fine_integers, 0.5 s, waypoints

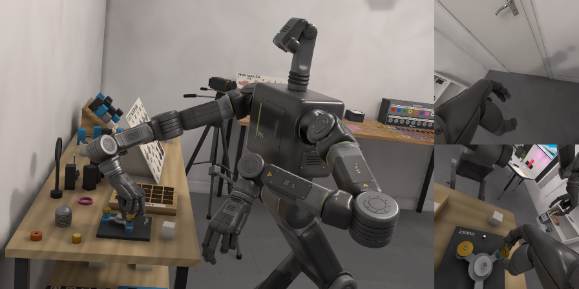R 483 -36 66, 0 0 -100, -74 67 0, 19, tips 15 30 124, 24 63 126, 6 64 125, -10 40 63, -21 40 57. L 359 323 133, 0 0 -100, -81 -59 0, 45, tips 15 -17 124, 24 -77 126, 7 -76 126, -10 -40 66, -22 -39 60. Base. Camera 832 1214 690, -42 -87 -27, -91 40 14
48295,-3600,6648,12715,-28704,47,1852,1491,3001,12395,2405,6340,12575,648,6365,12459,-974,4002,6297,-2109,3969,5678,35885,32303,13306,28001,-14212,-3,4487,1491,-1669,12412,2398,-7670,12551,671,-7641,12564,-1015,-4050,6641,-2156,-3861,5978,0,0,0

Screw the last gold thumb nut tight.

48216,-3644,6641,-1595,-31402,23,283,1599,4238,12077,2240,5310,12261,576,5780,12263,-964,4092,5727,-2095,4048,5328,35826,32243,13318,27998,-14212,-13,4510,1498,-1679,12414,2397,-7616,12480,669,-7638,12499,-1018,-4056,6648,-2132,-3858,5983,3,-1,3
